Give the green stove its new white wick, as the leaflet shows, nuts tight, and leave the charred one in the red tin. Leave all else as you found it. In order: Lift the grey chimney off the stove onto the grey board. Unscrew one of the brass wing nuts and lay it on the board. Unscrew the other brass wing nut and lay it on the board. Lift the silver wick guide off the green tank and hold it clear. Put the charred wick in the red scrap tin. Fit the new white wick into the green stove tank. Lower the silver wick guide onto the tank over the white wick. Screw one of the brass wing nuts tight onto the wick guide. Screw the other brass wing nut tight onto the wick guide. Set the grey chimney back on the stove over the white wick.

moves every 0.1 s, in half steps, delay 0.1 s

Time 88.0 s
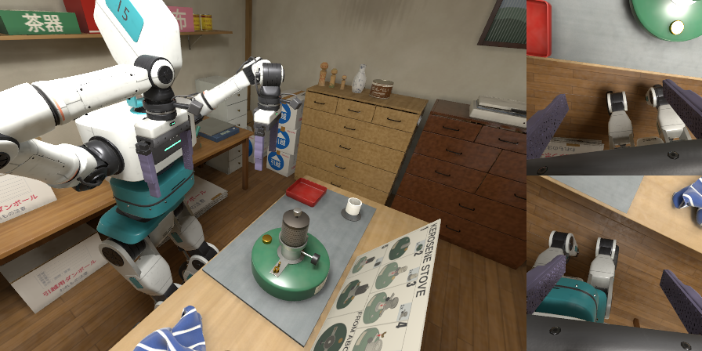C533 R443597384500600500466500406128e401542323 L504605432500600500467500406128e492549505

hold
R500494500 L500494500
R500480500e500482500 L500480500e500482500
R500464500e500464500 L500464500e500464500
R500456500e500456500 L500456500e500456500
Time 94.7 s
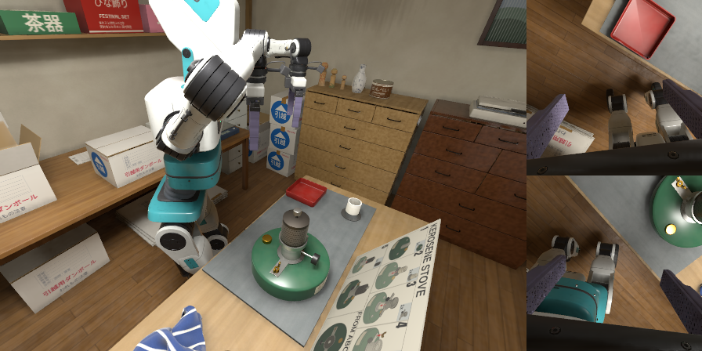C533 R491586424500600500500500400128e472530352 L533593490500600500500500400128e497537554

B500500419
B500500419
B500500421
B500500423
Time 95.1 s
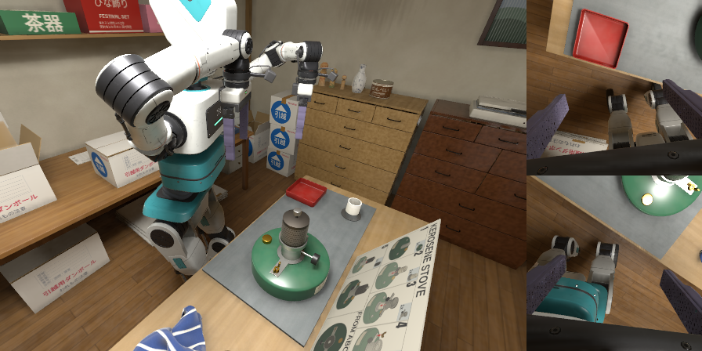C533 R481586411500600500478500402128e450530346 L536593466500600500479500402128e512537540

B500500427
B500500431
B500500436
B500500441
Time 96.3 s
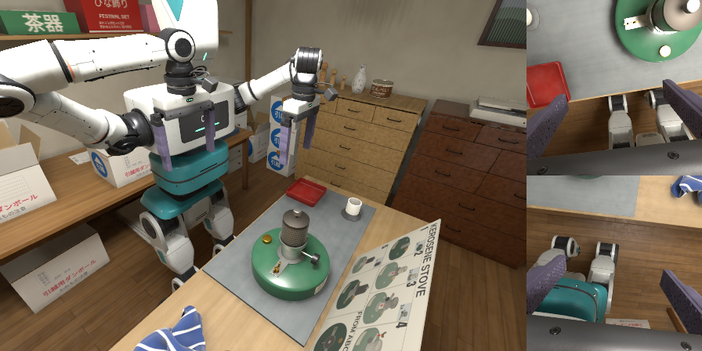C533 R453586393500600500439500421128e394530347 L526593419500600500439500421128e537537492

hold
hold
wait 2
R500500498
R498500496500504500500
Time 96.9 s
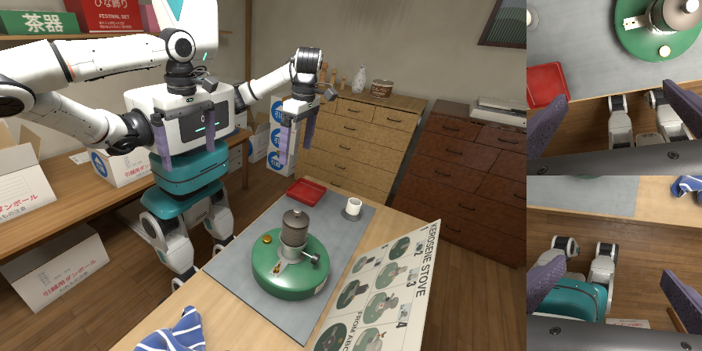C533 R453586393500600500439500421128e394530347 L526593419500600500439500421128e537537493

R498498490498508498500
R496496486498510498500e482496506
R494496484498512498500e478494508
R494496480496516498500e476494507
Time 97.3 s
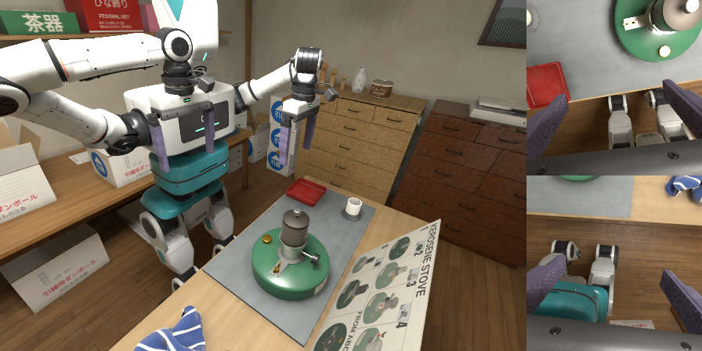C533 R453585390501600499434500425128e392530348 L526593419500600500439500421128e537537493

R493496474496518498500e472496507
R491494472498520496500e466500507
R489494470498524496500e462500509
R485494468498526496500e460500511
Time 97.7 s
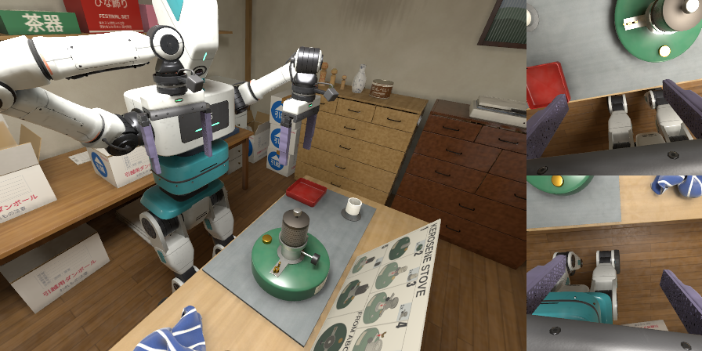C533 R451584385503600497424500435128e386529349 L526593419500600500439500421128e537537493

R485492466498528494500e456502511
R483492464498530494500e454506511
R479492464500532494500e452510513
R477494466502532492500e448514513
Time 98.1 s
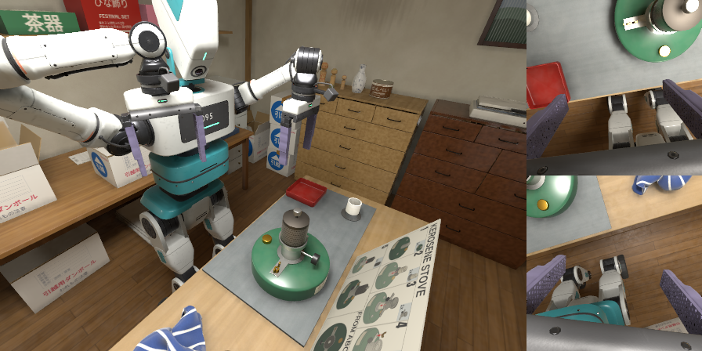C533 R446582376507600495410504456128e373531352 L526593419500600500439500421128e537537493

R477494466502532490500e448518511
R475496465504534490500e450522511
R475500467506534490500e450526513
R475502471508534490500e452532511
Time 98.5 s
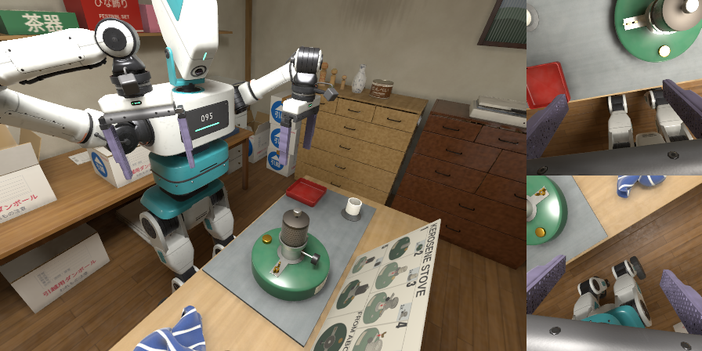C533 R441582368514599497403513481128e361536354 L526593419500600500439500421128e537537493

R477504474512532490500e456536507
R478506478514530490500e458540505
R480508482514530490500e462544503
R484512486516528490500e468548499
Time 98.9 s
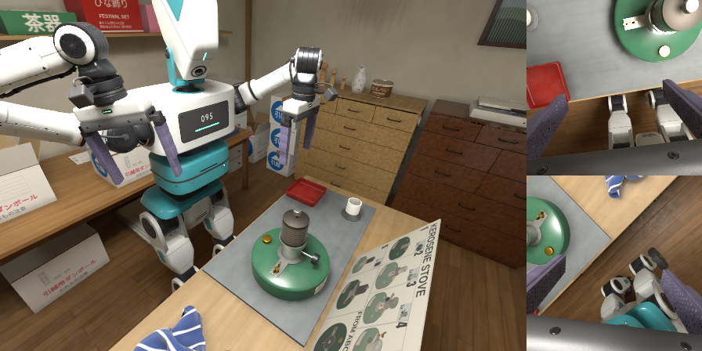C533 R436583363522597503403522507128e352546355 L526593419500600500439500421128e537537493

R488514490516526490500e472550497
R492516494518524490500e478552496
R498518498520520492500e486554490
R504520502520516492500e494552488
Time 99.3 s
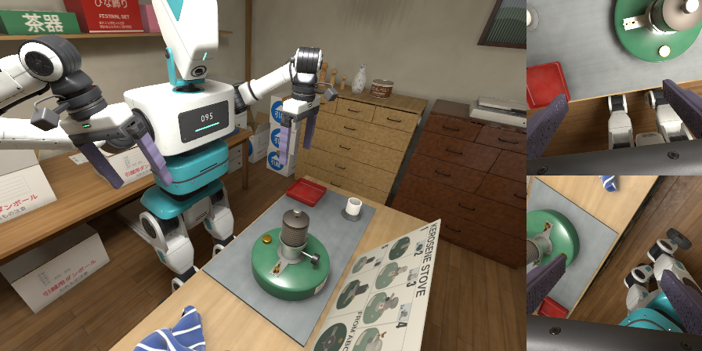C533 R434586362530595511407527525128e348555354 L526593419500600500439500421128e537537493

R508520508518514494500e500548486
R512518512518512496500e508544482
R516518514518508498500e516544476
R520516518516506500500e525540473
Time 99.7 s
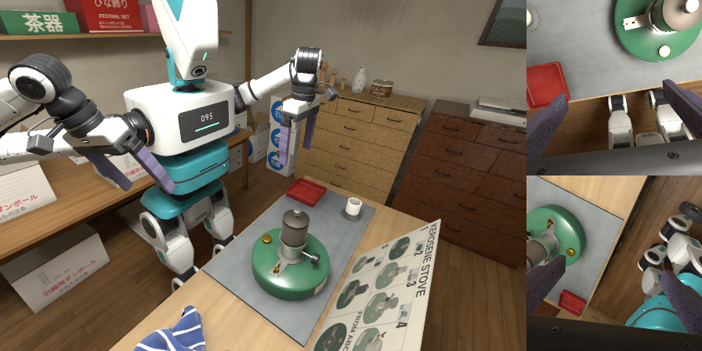C533 R437590364536590523412525539128e349569350 L526593419500600500439500421128e537537493

R522514522516504500500e531534471
R523514524514502502500e533530473
R523512524510500504500e539524473
R523512526508500506500e541512473 Le500496500
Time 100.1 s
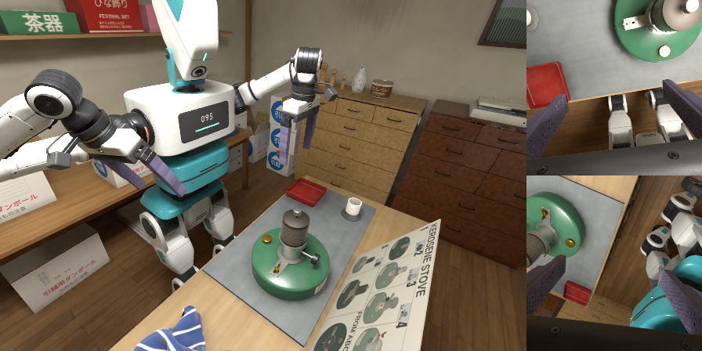C533 R442593369535588531412520543128e354574345 L526593419500600500439500421128e537537493

R521510526506500508500e540502477 Le498500500
R521508528502498510500e544496477
R519508526500498512500e546488479
R516510522498500512500e542482483
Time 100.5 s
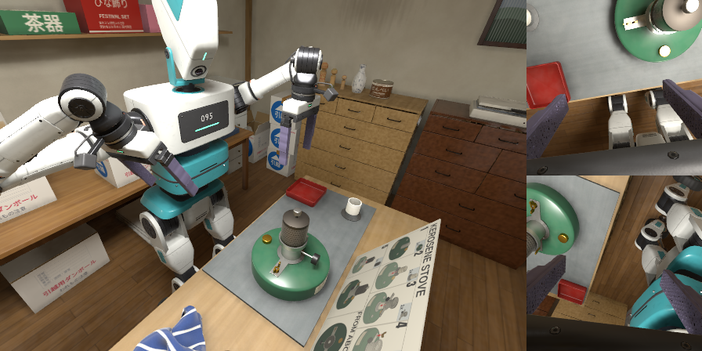C533 R446595375529590534411513543128e363575339 L526593419500600500439500421128e537536493

R514510518496500512500e534476487
R510508516494500512500e534472489
R508508514492502512500e532472491
R506508510490504512500e530466495
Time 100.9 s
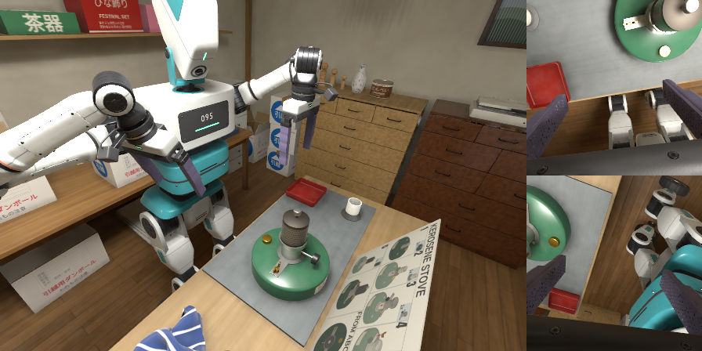C533 R449598379519594529410505543128e374569335 L526593419500600500439500421128e537536493

R504508506490504512500e526468497
R500508502488504512500e526468499
R498506498488506512500e520464502
R498504496488506510500e518460506
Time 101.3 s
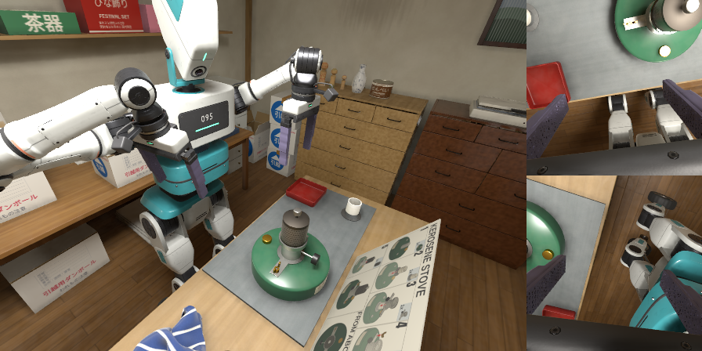C533 R449599380512597521411501546128e378563335 L526593419500600500439500421128e537537493

R498504496488508510500e516462506
R496504494488508508500e514466508
R496504492488506508500e510468508
R494504492488506508500e510470508
